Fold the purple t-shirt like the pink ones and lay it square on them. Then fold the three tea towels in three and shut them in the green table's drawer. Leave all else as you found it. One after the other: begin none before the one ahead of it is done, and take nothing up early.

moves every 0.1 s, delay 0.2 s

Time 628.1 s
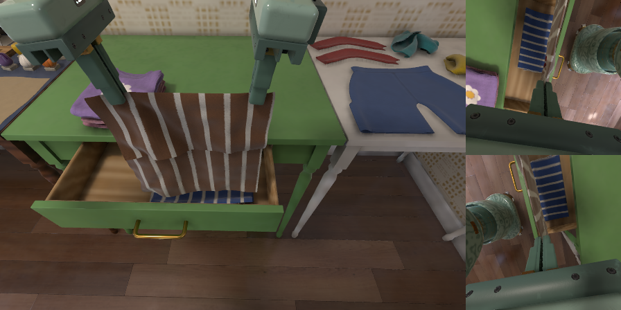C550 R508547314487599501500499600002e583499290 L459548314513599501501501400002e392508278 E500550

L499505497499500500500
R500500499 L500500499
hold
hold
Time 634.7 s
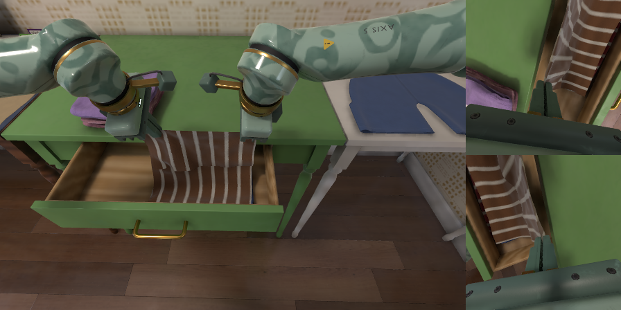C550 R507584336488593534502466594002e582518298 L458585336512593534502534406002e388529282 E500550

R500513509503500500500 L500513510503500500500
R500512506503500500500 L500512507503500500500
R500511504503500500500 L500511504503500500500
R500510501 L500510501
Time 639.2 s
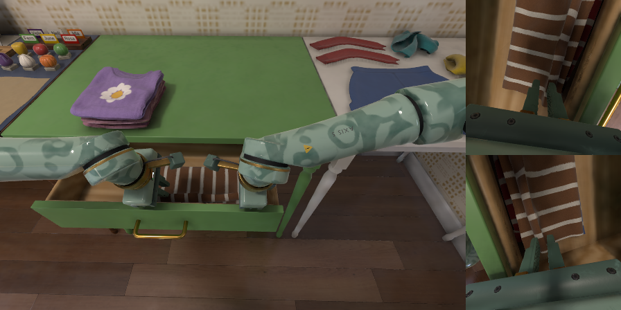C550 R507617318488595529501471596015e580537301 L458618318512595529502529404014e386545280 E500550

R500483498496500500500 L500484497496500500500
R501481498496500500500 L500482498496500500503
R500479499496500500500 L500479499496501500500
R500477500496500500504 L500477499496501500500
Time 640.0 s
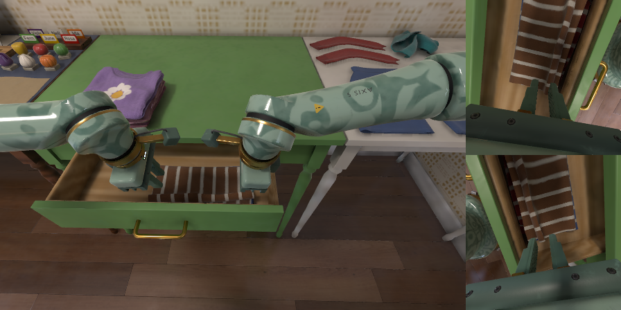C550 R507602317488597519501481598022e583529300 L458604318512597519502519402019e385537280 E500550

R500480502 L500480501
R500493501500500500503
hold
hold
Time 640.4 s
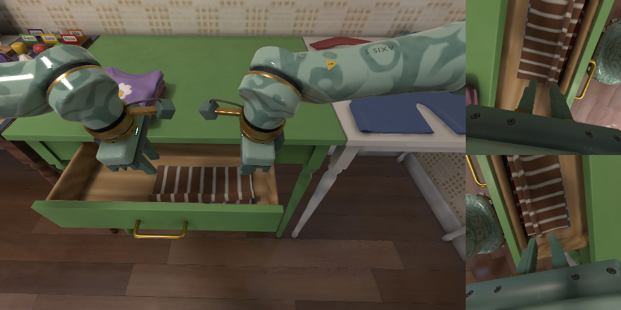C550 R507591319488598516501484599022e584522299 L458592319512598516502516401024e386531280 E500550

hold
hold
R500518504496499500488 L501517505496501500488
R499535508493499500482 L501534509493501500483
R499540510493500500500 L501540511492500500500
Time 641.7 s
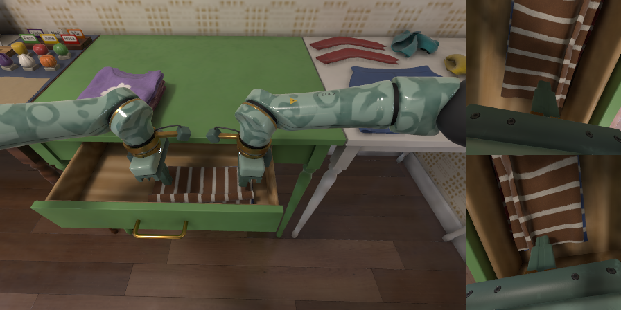C550 R506618324488599495499504600000e577540301 L458619324512599496500496400000e394544287 E500550

R500509499498500500500 L500509500498500500500
R499507498498500500500 L500507498498500500500
R500505497 L500505496
R500503494499500500500 L500504495499500500500
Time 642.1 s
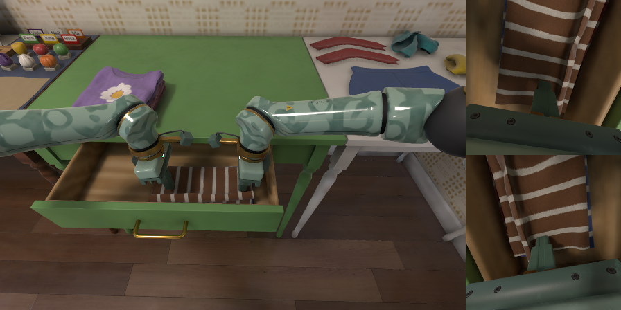C550 R506623324488599491500509600000e576544301 L458624324512599491500491400000e396547288 E500550

R500502493 L500502493
R500501492 L501500492e498497499
R500500491 L500500491
R500499489 L500499489
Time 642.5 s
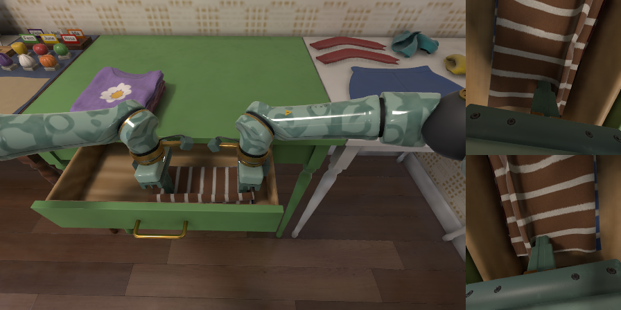C550 R506625322488599490500510599000e576546301 L458626321512599490500490401000e396548288 E500550

R500499488 L500499487
R501499488 L499500488
R501500488 L499500489
R500500491 L500499491
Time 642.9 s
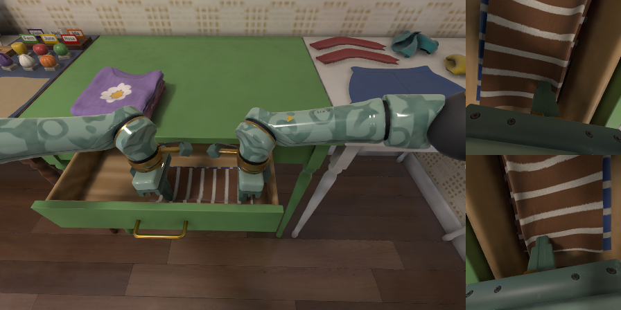C550 R506625317488599490500510599000e577546301 L458626317512599490500490401000e394548286 E500550

R500499493 L500499493
R500497495 L500498496
R500496497 L500496497
R500493498 L500493498
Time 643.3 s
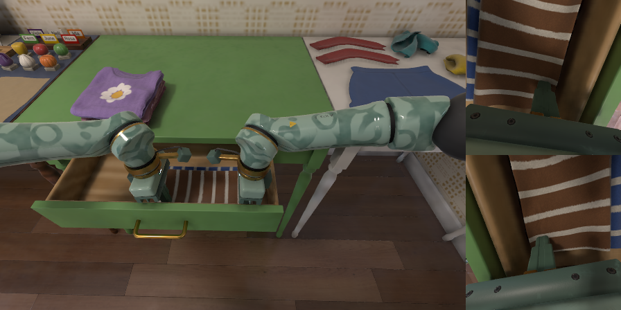C550 R506625313488599490500510599000e579545300 L458626313512599490500490401000e392548285 E500550

R500490499 L500490499
R500488500 L500487500
R500485501502500500510 L500485500502500500510
R500481502504500500507 L500481501504500500507
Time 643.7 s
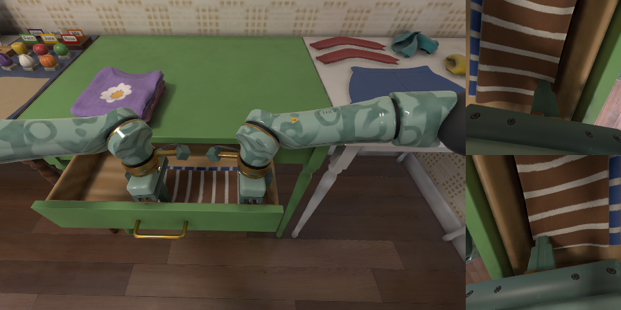C550 R506621313488599490500510599000e579544301 L458622313512599490500490401000e392546285 E500550

R500477502505500500500 L500477502505500500503
R500474502505500500505e502479500 L500475502505500500500
R500473501506500500510 L500473501506500500506
R500470500507500500500 L500470500507499500500
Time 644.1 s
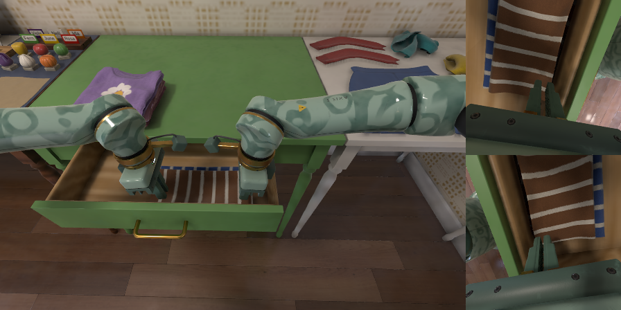C550 R506613314488599496500504600004e581538301 L458614314512599496500496400009e390542284 E500550

R500467498508501500509 L500467498508499500508
R500464497510501500500 L500464496510500500500
R500464496510501499500 L499464495510500501500
R500477497507500499500 L499477497507499501500
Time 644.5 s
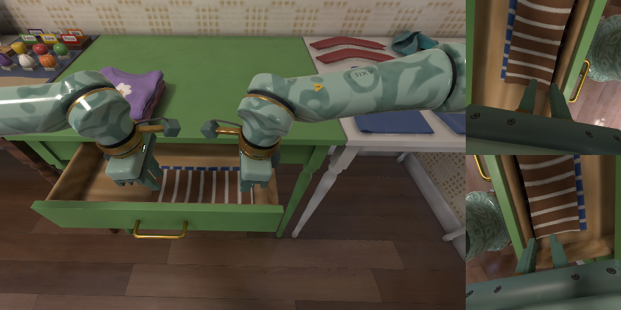C550 R506599314487599507501493600023e583528300 L458600314513599508501508400023e387536281 E500550

hold
R500500501 L501500500
hold
R503497499500500500514 L501499496
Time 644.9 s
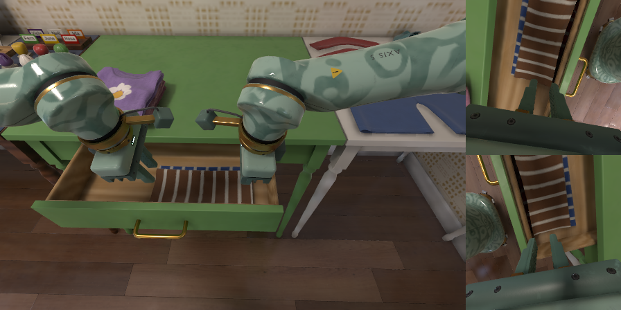C550 R506591313488598516500484599023e583521298 L458592313512598516502516401023e384531279 E500550

R517489497498500500500 L502501483500500502500
R533482497497500500519 L503503469500500504500
R540480496497500501500 L504505465500500505500
R540481496496500500511 L504508469500500504500
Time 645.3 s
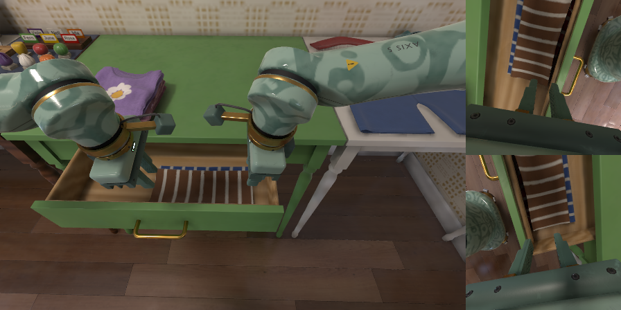C550 R511588313488598514500486599050e587520297 L459592308510598516501516401023e385531279 E500550

R538482496 L502511475499499503500
R537484497497500500510 L501513479499499503500
R536485497497500500500 L502516482500500503500
R535486497497500499508 L502520485500500503500
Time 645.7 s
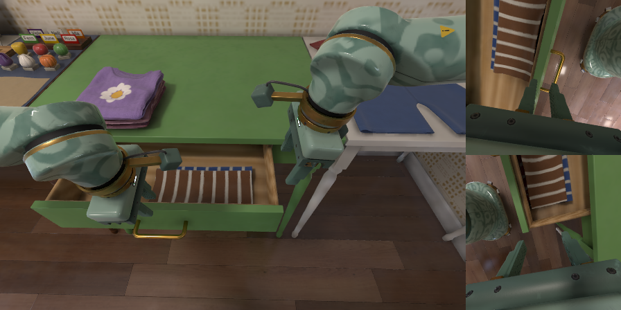C550 R528580312488599510501490599072e603516288 L460596296504599516501516401023e386531281 E500550

R533487497497499499500 L501523489500500502500
R529489498 L500524492500500501500e507510505
R518494498499500500500 L500515495500500501500
hold
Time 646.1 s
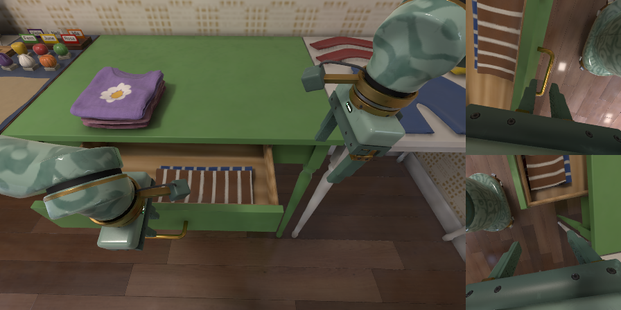C550 R543574311487599506500494600080e615515278 L461606290501599516500516401023e390536284 E500550

hold
hold
hold
L500510501
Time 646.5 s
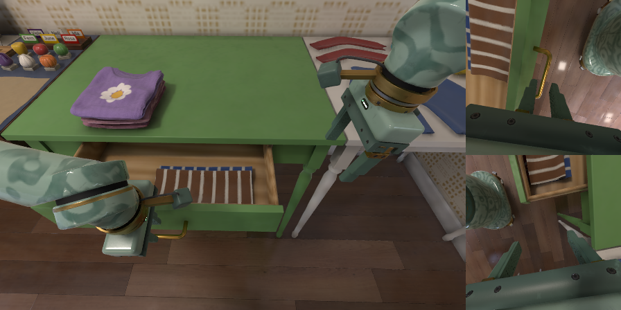C550 R546573311487599505500495600080e618516274 L461608289500599516500516401023e391537285 E500550

L500520503
L501523504
L500523503
L500523503
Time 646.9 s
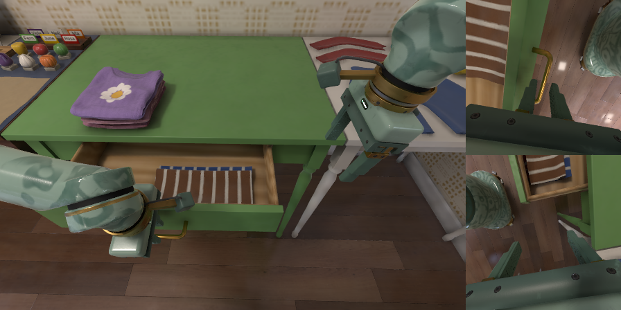C550 R546573311488599505500495600080e618515274 L461614290500599515500515401023e391540285 E500550

L500521502
L500513501
L500504500
hold
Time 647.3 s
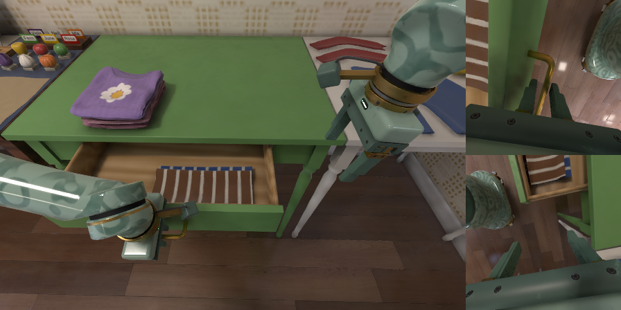C550 R546573311488599505500495600080e618515274 L461624291500599515500515401023e392546285 E500550

hold
L500499500500500500489
hold
hold
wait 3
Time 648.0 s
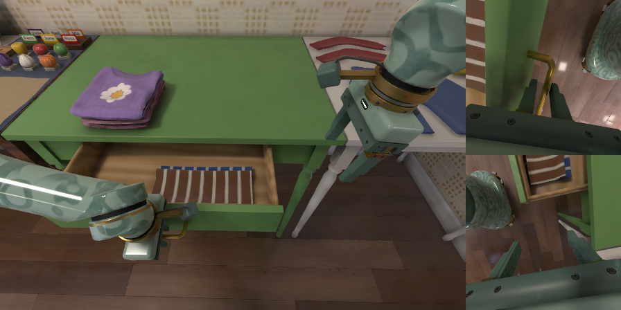C550 R546573311488599505500495600080e618516275 L461624291500599515500515401023e392547285 E500550

L500500500500500500495
hold
hold
hold
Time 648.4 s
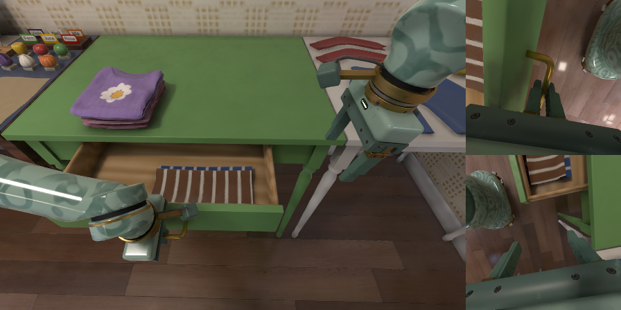C550 R546573311488599505500495600080e618516275 L461624291500599515500515401010e392547285 E500550

L500499500500499500495
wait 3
L500499507502499500500
L500499515504499500500
L500499521506499500500
R500500501 L500499521507499500500
L500499522507499500500
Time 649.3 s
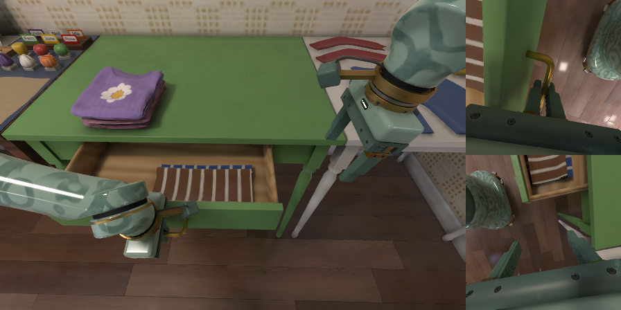C550 R546573311488599505500494600080e618516275 L461624293500599517500517401010e393547286 E500550

L500499522507499500500
L500499523507499500500
L500499523507499500500
L500499524508499500500
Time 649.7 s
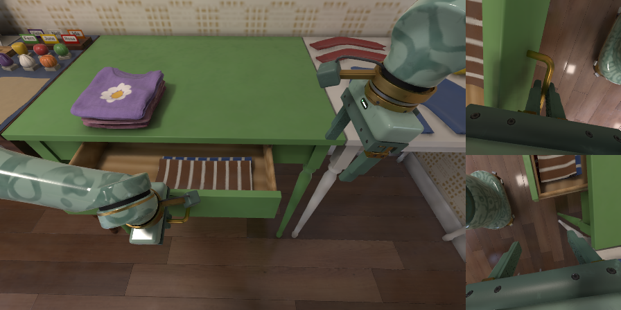C550 R546573311488599505500495600080e618516275 L461624301500597525500525403010e393546286 E500550

L499499525509499500500
L499498526510499500500
L499498528511499500500e503498503
L500499529511499500500e509487508
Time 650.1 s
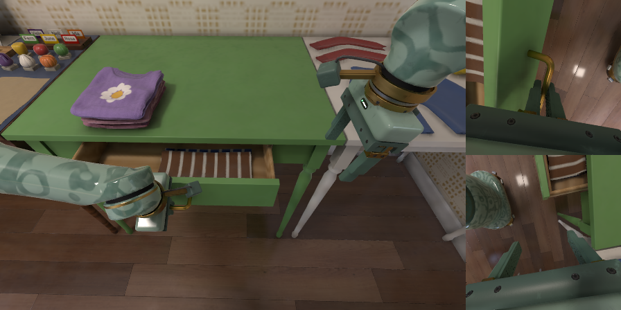C550 R546573311488599505500495600080e618516275 L461624310500594534500534406010e394546287 E500550

L500499528510499500500e516474513
L499499526509499500500e520469515
L499498526508499500500e522471514
L499498525506499500500e517482509
